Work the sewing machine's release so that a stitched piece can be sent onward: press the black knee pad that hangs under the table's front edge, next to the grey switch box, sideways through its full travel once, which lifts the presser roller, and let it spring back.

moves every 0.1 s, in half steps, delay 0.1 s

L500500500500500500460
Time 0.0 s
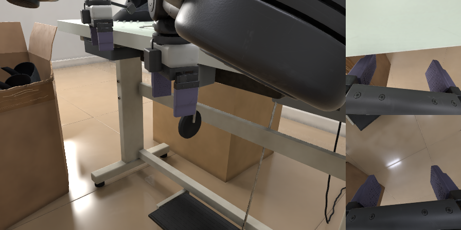C523 R503549372501600502540501408094e518502291 L452538456502600501543500410094e381499498

L494498485503502496460
L488496464504506491460
L480500436507512483500
L477510413509514477500
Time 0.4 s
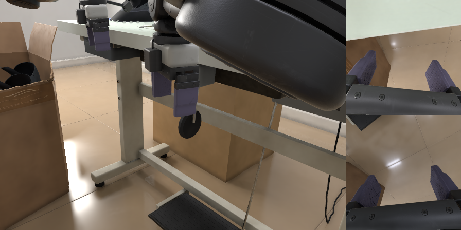C523 R503549372501600502540501408094e518502291 L450537451507600503540500408090e381500498

L482528405509516475460
L492548412511518474460
L507566427510518472460
L522582443510516472460
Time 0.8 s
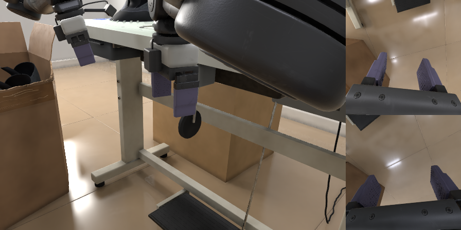C523 R503549371501600501540501408094e518502291 L447545432527596509528501404054e385508493

L535590464511516474460
L544594480511518474460
L555592496510518472500
L563588508510516472500
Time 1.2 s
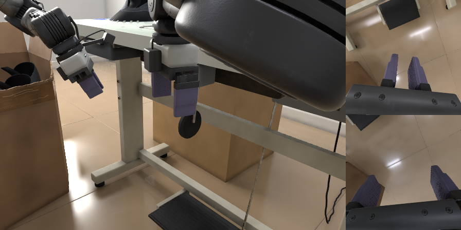C523 R503549371501600501540501408094e518502291 L455564424546588512516505401018e386519486

L570582518511516474500
L575576527511518474500
L580566533510518472500
L586558539512516471500
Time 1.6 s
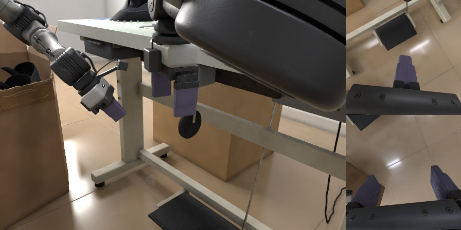C523 R503549371501600501540501408094e518502291 L470582428564576511505510401000e387525481

L590544548513516473500
L594532550511516474500
L593518553510514477500
L582506550507510483500
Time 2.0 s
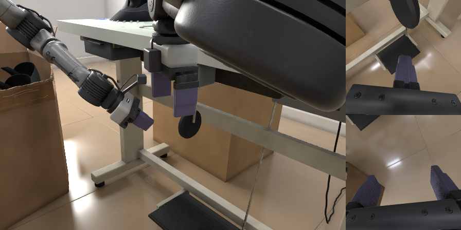C523 R503549372501600501540501408094e518502291 L490591437579560508496519402000e391528476

L565496543503506489500
L550492535502502495500
L530494523
hold
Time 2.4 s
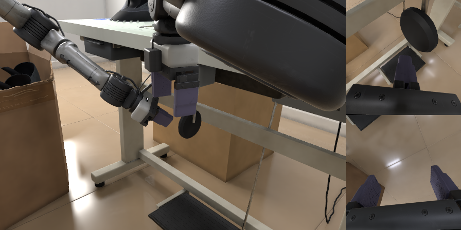C523 R503549372501600501540501408094e518502291 L503590444584555506493522403000e398528473

hold
hold
hold
L513508500
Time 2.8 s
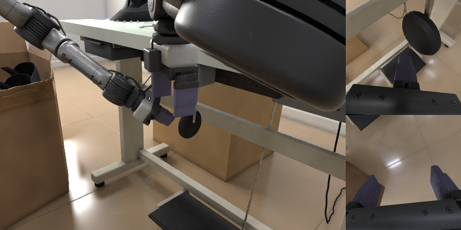C523 R503549372501600501540501408094e518502291 L503590445584555506493522403000e399527473

L528514497
L536516488
L536512483
L532508479
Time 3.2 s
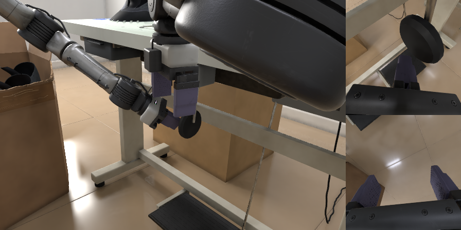C523 R503549372501600501540501408094e518502291 L508593444584555506493522403000e403528469

L526502475
L523500475
L529500469500500500500
L533498465
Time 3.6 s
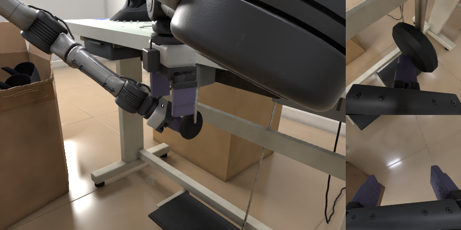C523 R502549372500600502540501408094e518502291 L514594440583555507494522403000e409529463

L534498462
L532496466
L529498469
L529498469
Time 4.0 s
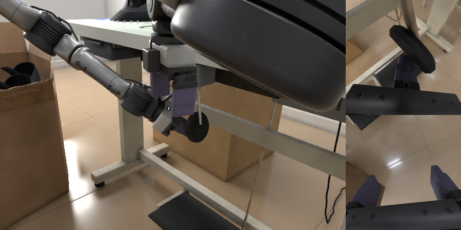C523 R502549372500600502540501408094e518502291 L518594435583555508494522403000e413529458

L529498469
L525500471
L523500475
L523500475
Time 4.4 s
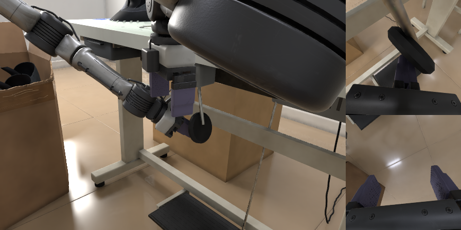C523 R502549373500600502540501408094e518502291 L520593433583555508495522403000e416529455

hold
hold
L512500485
L503500496
L489500510
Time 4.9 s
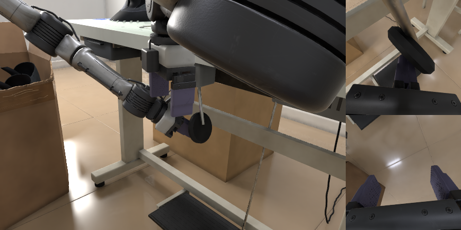C523 R502549372500600502540501408094e518502291 L520594433583555508495522403000e415529455

L482498518
L478498523
L476496524
L469496518
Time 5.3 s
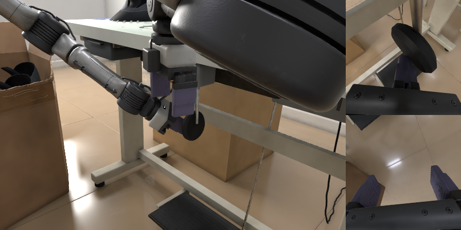C523 R502549372500600502540501408094e518502291 L514594439583555508494522403000e410529462

L457498513500502500540
L438498507501500502540
L423494495499500503540
L419492479499500503540
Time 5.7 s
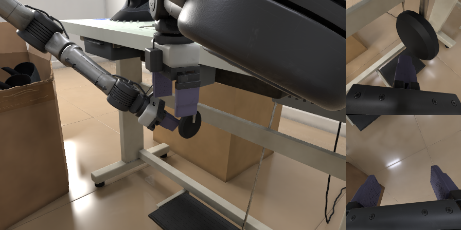C523 R503549371501600501540501408094e518502290 L505593442583555507493522403000e401529470

L421490465501500502540e439514521
L425488456500500500540
L428486452498500501540
L433486458499500503540
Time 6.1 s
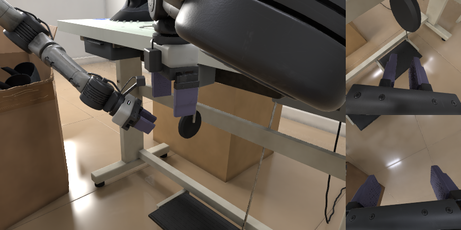C523 R503549372501600501540501408094e518502291 L487591436583556507493522403030e388531475

L443488464501500502540
L460490471501500502540
L474494480498500501537
L488496490
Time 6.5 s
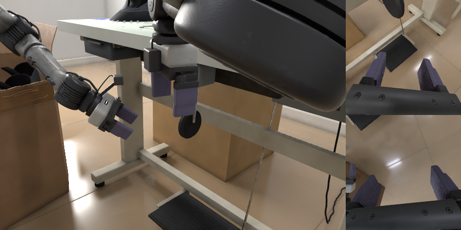C523 R503549372501600502540501408094e518502291 L475588428582557507493522403066e381533476

L496498497500500500500
hold
hold
hold
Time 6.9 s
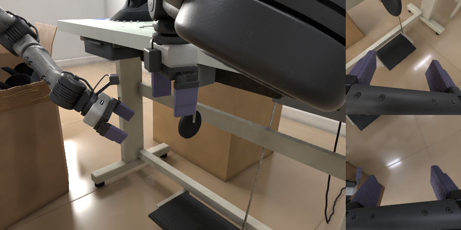C523 R503549372501600502540501408094e518502291 L473587427582557507493521403094e380533476

hold
hold
hold
hold
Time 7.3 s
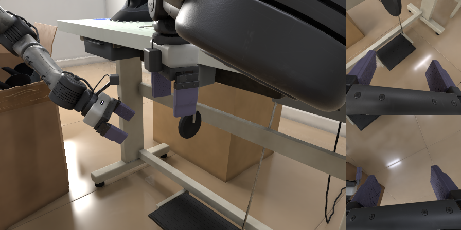C523 R503549372501600501540501408094e518502291 L473587426582557507493521403094e380533476

hold
hold
hold
hold
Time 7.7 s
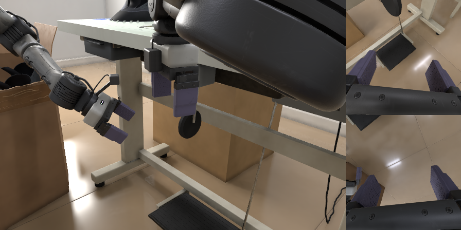C523 R503549372501600501540501408094e518502291 L473587427582557507493521403094e380533476

done
